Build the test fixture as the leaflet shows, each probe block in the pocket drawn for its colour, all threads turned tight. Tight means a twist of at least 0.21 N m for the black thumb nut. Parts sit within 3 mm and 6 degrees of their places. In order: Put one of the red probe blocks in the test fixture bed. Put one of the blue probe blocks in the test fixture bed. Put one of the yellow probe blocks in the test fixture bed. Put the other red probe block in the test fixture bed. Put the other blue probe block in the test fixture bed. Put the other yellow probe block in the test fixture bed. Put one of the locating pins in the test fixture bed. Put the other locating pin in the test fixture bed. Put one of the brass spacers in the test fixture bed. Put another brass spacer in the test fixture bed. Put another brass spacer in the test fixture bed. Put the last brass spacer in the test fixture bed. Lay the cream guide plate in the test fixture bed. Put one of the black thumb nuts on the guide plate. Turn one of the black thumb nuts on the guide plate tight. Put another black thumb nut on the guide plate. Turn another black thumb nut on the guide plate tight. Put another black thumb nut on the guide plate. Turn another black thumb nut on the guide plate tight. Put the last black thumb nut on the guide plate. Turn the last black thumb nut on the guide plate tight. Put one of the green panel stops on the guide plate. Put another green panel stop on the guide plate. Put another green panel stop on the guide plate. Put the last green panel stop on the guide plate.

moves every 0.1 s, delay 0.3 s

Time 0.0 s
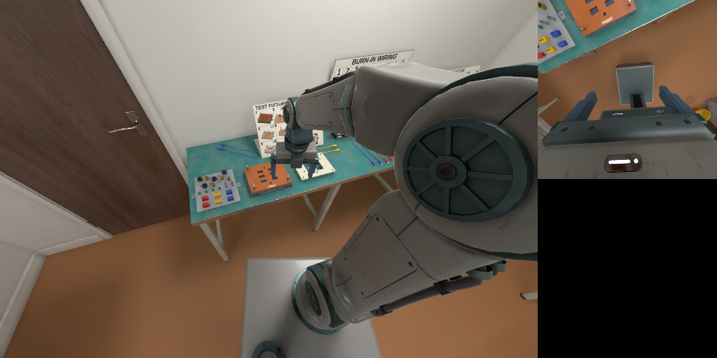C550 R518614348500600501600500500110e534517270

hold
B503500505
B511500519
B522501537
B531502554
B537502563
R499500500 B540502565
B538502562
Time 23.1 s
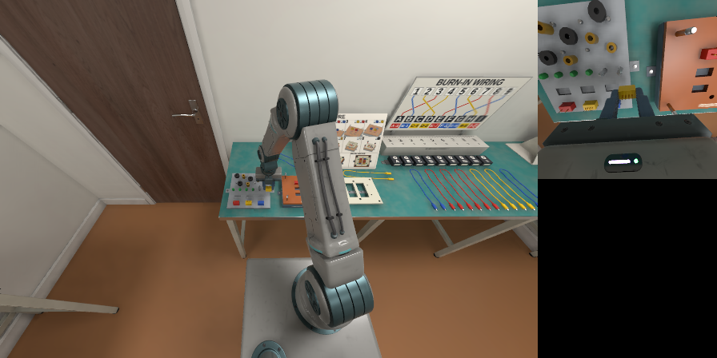C550 R504673381500600501600500499029e520543331

R546503505
R540506505
R527508504
R515509502
hold
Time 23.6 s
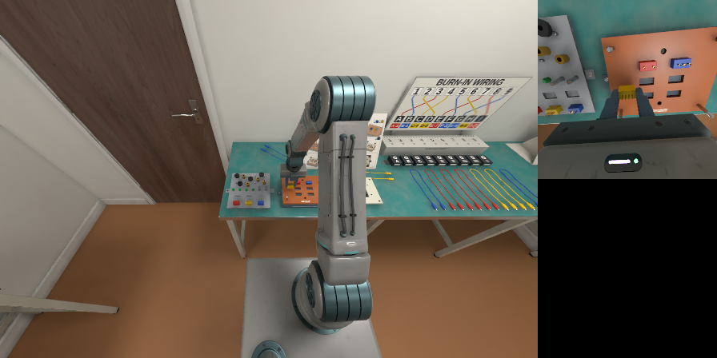C550 R532673384500600501600500499029e535543332

R502502500
hold
hold
hold
R499502500499500500500
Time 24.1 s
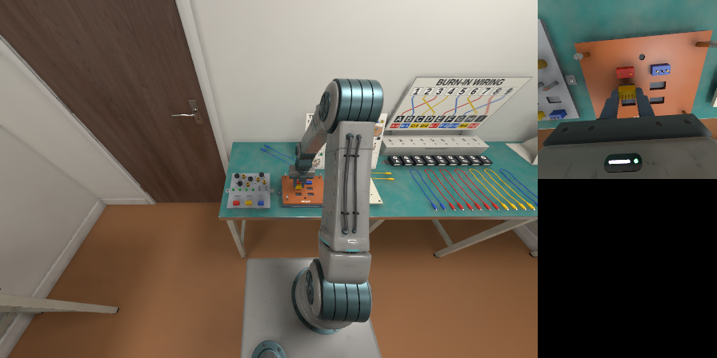C550 R536675384500600501600500499029e537544334

R499503500
R500504500
R500505500
R500505500
R500505500
R500505500
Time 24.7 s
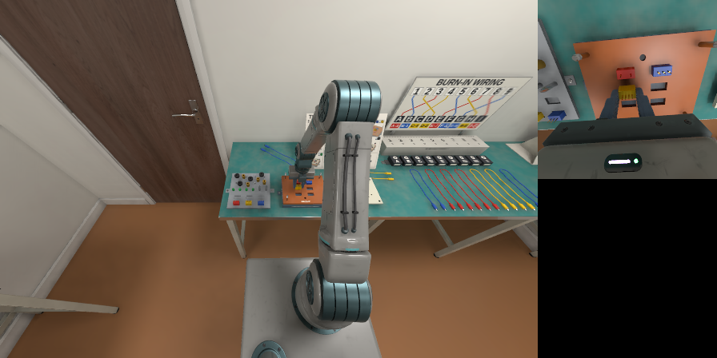C550 R536677384500600500600500499029e537546335

R500504500
R500502500
R500501500
hold
hold
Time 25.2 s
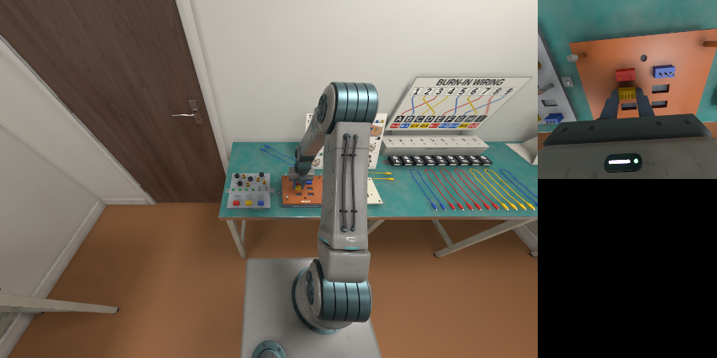C550 R535679384500600500600500499029e537547336

R500501500500500500511
hold
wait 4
R500493500
R499485500
R494474498
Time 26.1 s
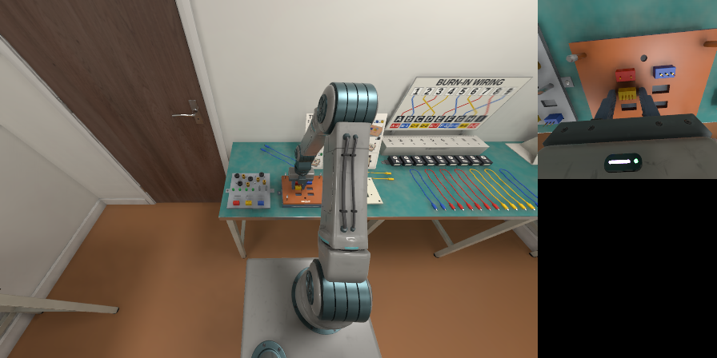C550 R535679384500600500600500499040e537547336

R485467496
R471469494
R459476491500500500503
R452485489
R449491488
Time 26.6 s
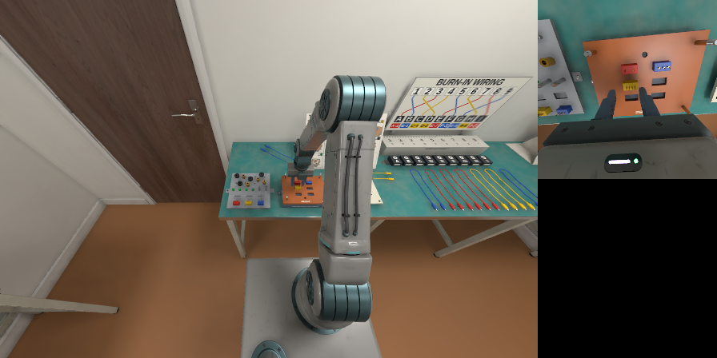C550 R531668383500600501600500499040e533539328

R448496488
R448499488
R449502488
R449505488
R449507488
